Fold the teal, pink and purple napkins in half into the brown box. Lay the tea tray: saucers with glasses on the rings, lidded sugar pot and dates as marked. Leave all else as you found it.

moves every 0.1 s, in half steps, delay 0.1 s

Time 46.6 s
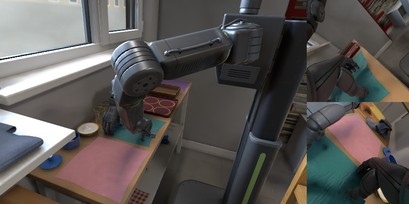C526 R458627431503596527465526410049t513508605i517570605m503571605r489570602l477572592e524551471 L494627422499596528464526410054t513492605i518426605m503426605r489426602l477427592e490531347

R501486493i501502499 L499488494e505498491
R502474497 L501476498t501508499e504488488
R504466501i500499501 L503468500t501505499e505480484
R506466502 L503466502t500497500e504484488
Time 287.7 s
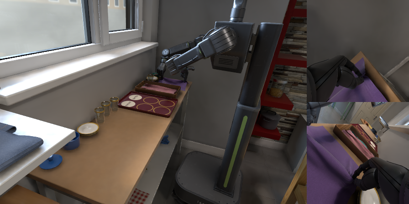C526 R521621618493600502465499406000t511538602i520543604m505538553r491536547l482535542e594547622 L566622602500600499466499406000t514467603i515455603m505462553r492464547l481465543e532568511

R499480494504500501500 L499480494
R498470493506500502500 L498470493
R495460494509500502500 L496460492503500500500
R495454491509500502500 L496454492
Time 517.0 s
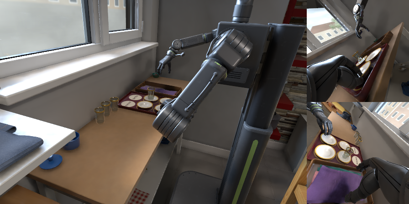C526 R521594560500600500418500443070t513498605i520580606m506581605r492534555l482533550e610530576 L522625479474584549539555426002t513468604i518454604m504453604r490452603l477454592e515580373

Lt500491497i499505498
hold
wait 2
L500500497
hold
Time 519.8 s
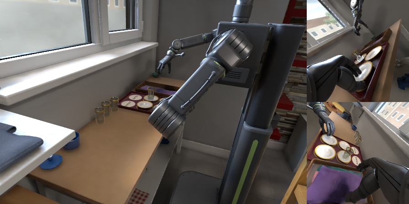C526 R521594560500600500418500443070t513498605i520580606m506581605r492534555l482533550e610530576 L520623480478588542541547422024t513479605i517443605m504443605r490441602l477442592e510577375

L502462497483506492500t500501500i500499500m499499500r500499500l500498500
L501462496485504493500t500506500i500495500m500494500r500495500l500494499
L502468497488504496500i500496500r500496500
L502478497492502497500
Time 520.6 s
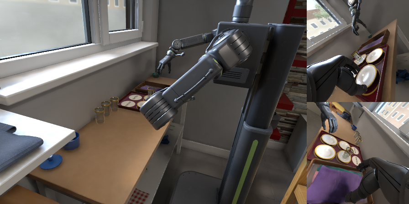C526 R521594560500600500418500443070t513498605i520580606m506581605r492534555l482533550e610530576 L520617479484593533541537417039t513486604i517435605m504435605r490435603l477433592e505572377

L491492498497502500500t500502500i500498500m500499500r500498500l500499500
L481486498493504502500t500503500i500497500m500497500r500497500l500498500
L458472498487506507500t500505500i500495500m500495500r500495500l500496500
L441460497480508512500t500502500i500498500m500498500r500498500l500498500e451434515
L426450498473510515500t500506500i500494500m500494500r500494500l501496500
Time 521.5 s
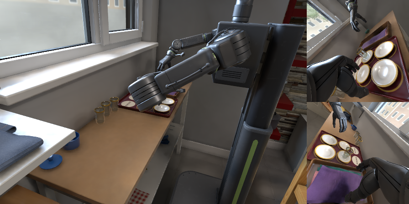C526 R521594561500600500418500443070t513498605i520580606m506581605r492534555l482533550e610529576 L504607479476596517530524408056t512495605i518426605m504426605r490426603l477425592e492553381

L399462510475510519500t500503500i500498500m500498500r500498499e467420530
L392472518477508520500t500506500i500494500m500494500r500494499l500494498
L389480522478506521500t500503500i500498500m500497500r500497500l500496498
L388484524478506521500t500505500i500496500m500495500r500495500l500496498
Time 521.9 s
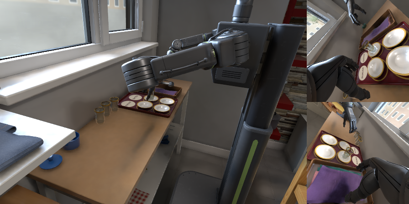C526 R521594560500600500418500443070t513498605i520580606m506581605r492534555l482533550e610530576 L486601481466594504523512403069t512501605i518420606m503420605r490420602l477419590e488542386

L385486524478506521500i500497500
L388486524481506521500t500503500i500496500m500497500r500497500l500498499e486454547
L393488523481506521500t500502500m500497500r500497500l500498499
L412490518486506517500m500498500r500498500
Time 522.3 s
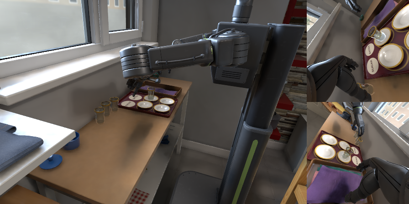C526 R521594561500600500418500443070t513498605i520580606m506581605r492534555l482533550e610530576 L468599485456590495519504402077t512505605i518416605m503416605r490416602l477417588e485535393

L435492512489504514500
L462494506
hold
hold
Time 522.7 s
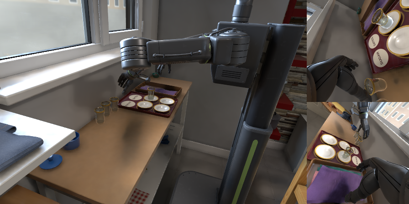C526 R521594561500600500418500443070t513498605i520580606m506581605r492534555l482533550e610529576 L459598487451587492517500401078t512506605i518416606m503415605r490415602l477416588e485533397

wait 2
Ll500501501
Lt500501500i500499500r500501500
Lt500502499i501498499m501498500r500516499l501507503
Lt500503499i502497499m501497500r501541487l502526502
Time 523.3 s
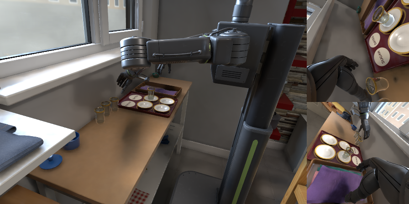C526 R521594561500600500418500443070t513498605i520580606m506581605r492534555l482533550e610529576 L459598487451587492517500401079t512506604i518414605m503415605r490416602l477417588e485533397

Lt501504499i502497499m502496500r502547466l506548485
Lm501497500r502531456l505541465
Lm501498500l503521463
Ll500503476
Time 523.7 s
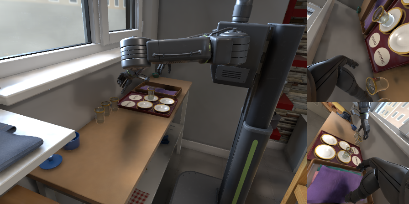C526 R521594561500600500418500443070t513498605i520580606m506581605r492534555l482533550e610529576 L459598487451587492517500401081t513510603i520413605m505411605r492466559l482468560e485533397

Lr500500496l500500493
L500500497t500499500i501500500m500501500l500500497
L498504496i500499500
L495510496t499498501i500502501m500503500
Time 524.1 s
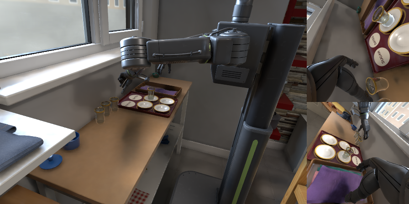C526 R521594561500600500418500443070t513498605i520580606m506581605r492534555l482533550e610529576 L459598487451587492517500401081t513510603i520413605m505411605r492466555l482468551e485533397

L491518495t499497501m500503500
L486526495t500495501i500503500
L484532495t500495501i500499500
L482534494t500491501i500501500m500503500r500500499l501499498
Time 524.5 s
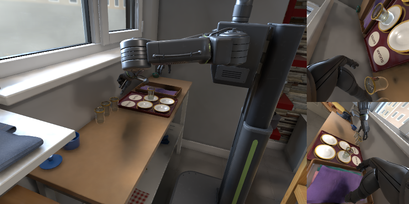C526 R521594561500600500418500443070t513498605i520580606m506581605r492534555l482533550e610529576 L457602486451587492517500401077t513505605i520417606m505414605r492466555l482468551e485535397

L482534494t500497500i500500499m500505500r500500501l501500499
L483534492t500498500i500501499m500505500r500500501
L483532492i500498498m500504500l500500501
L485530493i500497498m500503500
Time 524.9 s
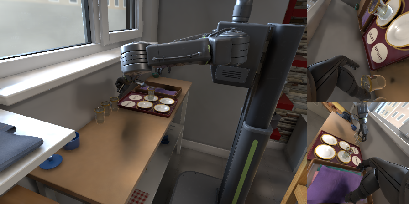C526 R521594561500600500418500443070t513498605i520580606m506581605r492534555l482533550e610529576 L454607486451587492517500401069t513501605i519421607m505419605r492466556l482468550e485538398

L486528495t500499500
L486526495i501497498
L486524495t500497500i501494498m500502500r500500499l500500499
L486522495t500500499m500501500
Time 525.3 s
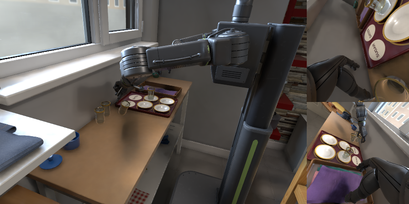C526 R521594561500600500418500443070t513498605i520580606m506581605r492534555l482533550e610529576 L452611485451587492517500401066t513500605i520421607m505421605r492466556l482467550e486541398

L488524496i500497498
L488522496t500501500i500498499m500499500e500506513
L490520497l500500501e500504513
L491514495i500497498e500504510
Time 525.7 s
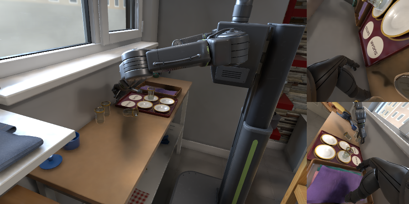C526 R521594560500600500418500443070t513498605i520580606m506581605r492534555l482533550e610530576 L450615485451587492517500401066t513500604i520420607m505422605r492466555l482467549e486542400

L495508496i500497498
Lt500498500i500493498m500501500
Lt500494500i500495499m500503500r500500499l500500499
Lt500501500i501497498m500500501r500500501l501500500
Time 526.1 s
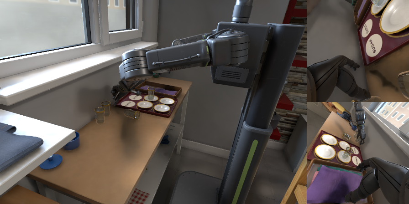C526 R521594561500600500418500443070t513498605i520580606m506581605r492534555l482533550e610530576 L449617485451587492517500401066t513499605i519419607m505422605r492466555l482467550e486543400

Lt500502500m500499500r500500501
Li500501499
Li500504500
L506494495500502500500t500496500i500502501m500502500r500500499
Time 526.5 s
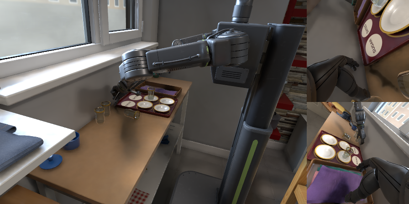C526 R521594561500600500418500443070t513498605i520580606m506581605r492534555l482533550e610530576 L449617485451587492517500401066t513499605i520420605m505422605r492466556l483467550e486543400

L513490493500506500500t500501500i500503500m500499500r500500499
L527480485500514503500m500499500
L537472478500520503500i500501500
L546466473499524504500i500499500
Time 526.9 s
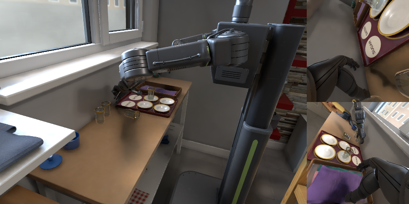C526 R521594561500600500418500443070t513498605i520580606m506581605r492534555l482533550e610530576 L452614483449586495510500400066t513500605i520421606m505421605r492466555l483467550e486541397

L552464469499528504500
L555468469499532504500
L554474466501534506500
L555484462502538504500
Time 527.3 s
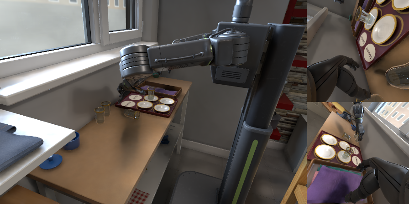C526 R521594561500600500418500443070t513498605i520580606m506581605r492534555l482533550e610530576 L460609479447584504493500400067t513500605i520421606m505421605r492466555l483467550e486537389

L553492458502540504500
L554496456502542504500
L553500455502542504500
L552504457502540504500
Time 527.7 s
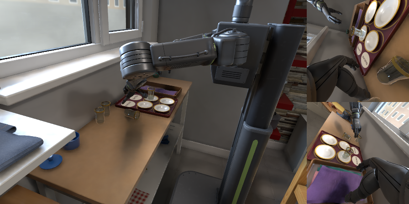C526 R521594560500600500418500443070t513498605i520580606m506581605r492534555l482533550e610530576 L467608473446583515474500403067t513500605i520421606m505421605r492466555l483467550e488534380

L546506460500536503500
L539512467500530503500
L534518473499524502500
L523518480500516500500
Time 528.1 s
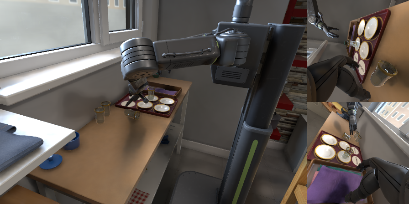C526 R521594560500600500418500443070t513498605i520580606m506581605r492534555l482533550e610530576 L474610469448582524458500409067t513500605i520421606m505421605r492466555l483467550e489532376

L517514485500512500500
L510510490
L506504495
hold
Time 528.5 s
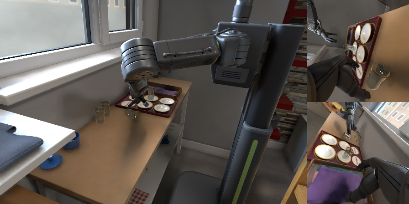C526 R521594560500600500418500443070t513498605i520580606m506581605r492534555l482533550e610530576 L476612467449582527453500412067t513500605i520421606m505421605r492466555l483467550e489532375

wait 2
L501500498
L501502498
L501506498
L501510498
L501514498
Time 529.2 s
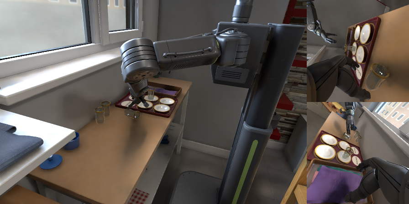C526 R521594560500600500418500443070t513498605i520580606m506581605r492534555l482533550e610530576 L476613467450582527453500412067t513500605i520421606m505421605r492466555l483467550e489533375

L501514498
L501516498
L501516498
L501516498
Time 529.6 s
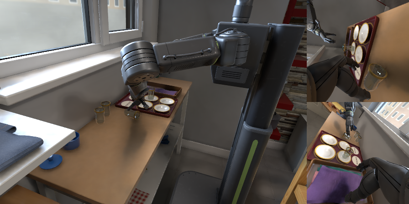C526 R521594560500600500418500443070t513498605i520580606m506581605r492534555l482533550e610530576 L476615467450582527453500412067t513500605i520421606m505421605r492466555l483467550e489535375

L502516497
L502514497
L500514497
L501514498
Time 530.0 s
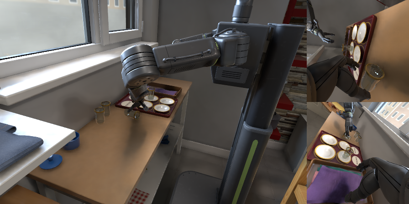C526 R521594560500600500418500443070t513498605i520580606m506581605r492534555l482533550e610530576 L476618467450582527453500412067t513500605i520421606m505421605r492466555l483467550e490537375

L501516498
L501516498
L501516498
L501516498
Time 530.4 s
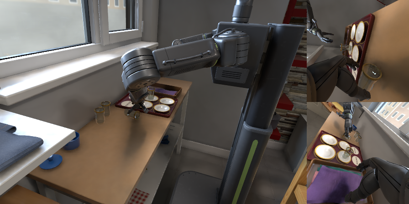C526 R521594560500600500418500443070t513498605i520580606m506581605r492534555l482533550e610530576 L476620467450582527453500412067t513500605i520421606m505421605r492466555l483467550e490540376

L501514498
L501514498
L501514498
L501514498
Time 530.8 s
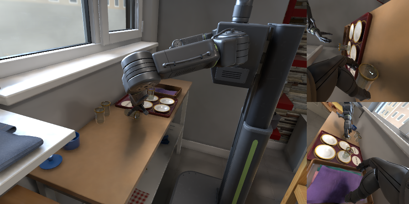C526 R521594560500600500418500443070t513498605i520580606m506581605r492534555l482533550e610530576 L476623467450582527453500412067t513500605i520421606m505421605r492466555l483467550e490542376

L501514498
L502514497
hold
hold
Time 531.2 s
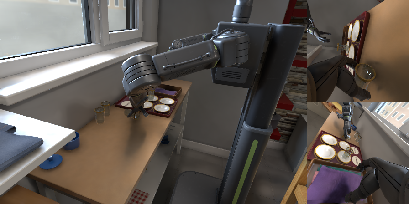C526 R521594560500600500418500443070t513498605i520580606m506581605r492534555l482533550e610530576 L476625467450582527453500412067t513500605i520421606m505421605r492466555l483467550e491544376

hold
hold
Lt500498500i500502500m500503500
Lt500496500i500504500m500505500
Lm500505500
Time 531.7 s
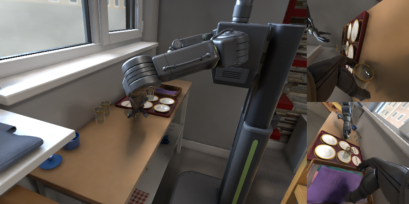C526 R521594560500600500418500443070t513498605i520580606m506581605r492534555l482533550e610530576 L476625467449582527453500412063t513498605i520423606m505424605r492466555l483467550e491544376

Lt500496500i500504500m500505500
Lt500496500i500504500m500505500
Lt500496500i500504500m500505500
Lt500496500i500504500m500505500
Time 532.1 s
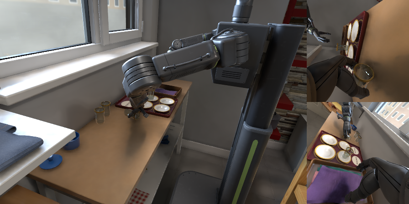C526 R521594560500600500418500443070t513498605i520580606m506581605r492534555l482533550e610530576 L476625467449582527453500412052t513494605i520428606m505430605r492466555l483467550e491544376

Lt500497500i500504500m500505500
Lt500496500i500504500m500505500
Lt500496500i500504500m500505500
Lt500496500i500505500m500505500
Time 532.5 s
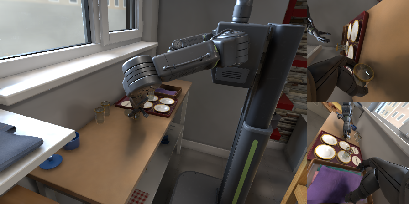C526 R521594560500600500418500443070t513498605i520580606m506581605r492534555l482533550e610530576 L476625467449582527453500412042t513489605i520433606m505436605r492466555l483467550e491544376

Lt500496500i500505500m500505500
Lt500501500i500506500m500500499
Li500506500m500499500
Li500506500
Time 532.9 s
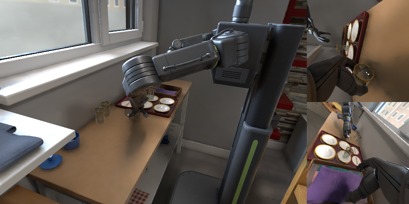C526 R521594560500600500418500443070t513498605i520580606m506581605r492534555l482533550e610530576 L476625467449582527453500412039t513490605i520439606m505437605r492466555l483467550e491544376

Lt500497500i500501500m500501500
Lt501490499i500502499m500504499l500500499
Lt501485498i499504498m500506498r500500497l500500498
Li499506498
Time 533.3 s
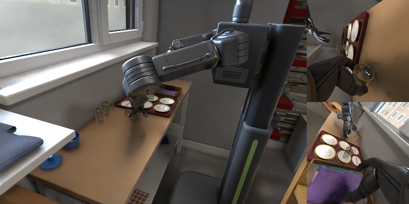C526 R521594560500600500418500443070t513498605i520580606m506581605r492534555l482533550e610530576 L476625467449582527453500412036t513487605i520439605m505438605r492466553l482467549e491544376

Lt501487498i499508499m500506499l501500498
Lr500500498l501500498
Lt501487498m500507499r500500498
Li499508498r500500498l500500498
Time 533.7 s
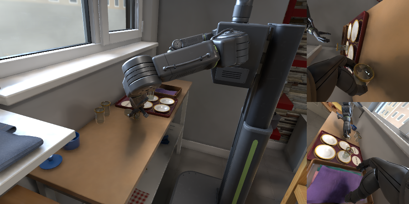C526 R521594560500600500418500443070t513498605i520580606m506581605r492534555l482533550e610530576 L476625467449582527453500412035t513487604i520440606m505439605r492466551l483467547e491544376

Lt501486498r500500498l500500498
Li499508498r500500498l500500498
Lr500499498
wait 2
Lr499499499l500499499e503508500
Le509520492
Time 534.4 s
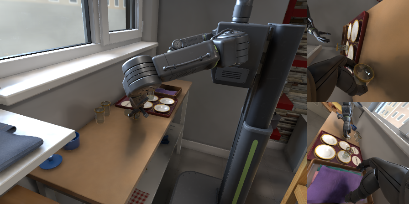C526 R521594560500600500418500443070t513498605i520580606m506581605r492534555l482533550e610530576 L476625467449582527453500412035t513487605i520440605m505439605r492466548l482467544e491544376

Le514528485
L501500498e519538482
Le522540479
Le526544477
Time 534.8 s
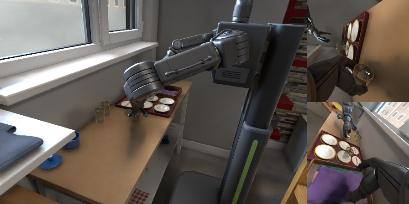C526 R521594560500600500418500443070t513498605i520580606m506581605r492534555l482533550e610530576 L476625467449582527453500412035t513487605i520440605m505439605r491465548l482466544e493549373

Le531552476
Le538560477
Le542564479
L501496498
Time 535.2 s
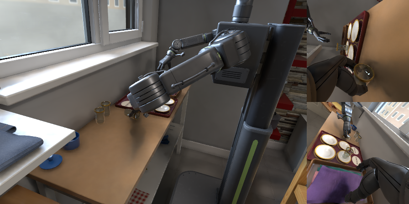C526 R521594560500600500418500443070t513498605i520580606m506581605r492534555l482533550e610530576 L476625467450582527453500412035t513487605i520440605m505439605r491465548l482466544e499557370

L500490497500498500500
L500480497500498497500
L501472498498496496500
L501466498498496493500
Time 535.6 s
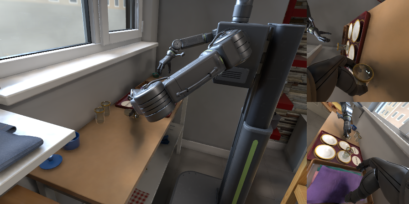C526 R521594560500600500418500443070t513498605i520580606m506581605r492534555l482533550e610530576 L476623467451583526454500411035t513487605i520440605m505439605r491465548l482466544e500559368

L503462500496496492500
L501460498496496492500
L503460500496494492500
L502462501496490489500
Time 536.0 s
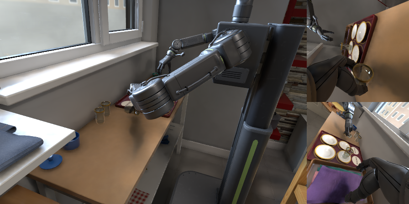C526 R521594560500600500418500443070t513498605i520580606m506581605r492534555l482533550e610530576 L476618467453585523456500410035t513487605i520440605m505439605r491465548l482466544e499557368

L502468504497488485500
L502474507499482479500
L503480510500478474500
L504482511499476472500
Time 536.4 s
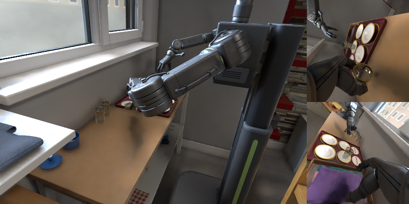C526 R521594560500600500418500443070t513498605i520580606m506581605r492534555l482533550e610530576 L476614468460590518464503407035t513487605i520440605m505439605r491465548l482466544e498556368

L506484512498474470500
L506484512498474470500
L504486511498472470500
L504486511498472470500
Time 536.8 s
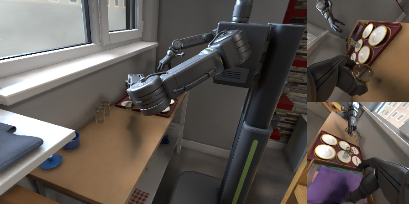C526 R521594560500600500418500443070t513498605i520580606m506581605r492534555l482533550e610530576 L477612470473595512478506403035t513487605i520440605m505439605r491465548l482466544e497556371

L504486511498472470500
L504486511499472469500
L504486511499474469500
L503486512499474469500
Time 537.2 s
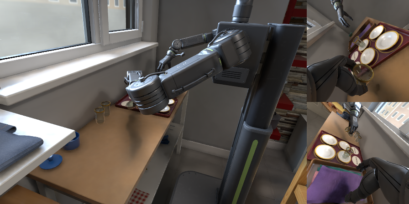C526 R521594560500600500418500443070t513498605i520580606m506581605r492534555l482533550e610530576 L478610472489599508496508400035t513487605i520440605m505439605r491465548l482466544e497557373

L503486512498474470500
L504486511498472470500
L504488511498472470500
L504486511499472469500
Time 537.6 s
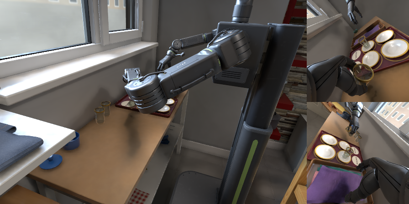C526 R521594560500600500418500443070t513498605i520580606m506581605r492534555l482533550e610530576 L479608474504600506511506401035t513487605i520440605m505439605r491465548l482466544e496557376

L505488509499472469500
L505488509501472470500
L504490511501474470500
L506490512504474472500t500485498m499507498r500499499l500499499
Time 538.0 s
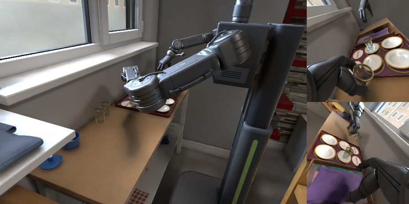C526 R521594560500600500418500443070t513498605i520580606m506581605r492534555l482533550e610530576 L480606475518598508525503403035t513487605i520440605m505439605r491465548l482466544e495558377

L506494515506474472500
L508496516512472474500
L508500519514472475500
L510502520517472478500
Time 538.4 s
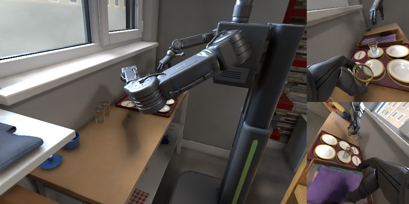C526 R521594560500600500418500443070t513498605i520580606m506581605r492534555l482533550e610530576 L481606478530594515538503408035t512487605i520440605m505439605r491464547l482465543e496560378

L510502520518472476500
L511504521518472476500
L511502521518470476500
L511504521518470476500
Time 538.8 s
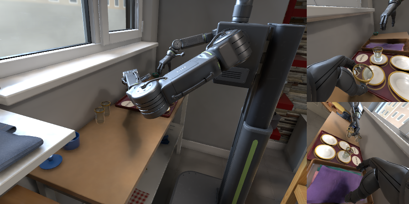C526 R521594560500600500418500443070t513498605i520580606m506581605r492534555l482533550e610530576 L483606483539587531554505416035t512487605i520440605m505439605r491464547l482465543e499564378

L511502521520472478500
L512504520520472478500
L512504520518472476500
L512504520518472476500
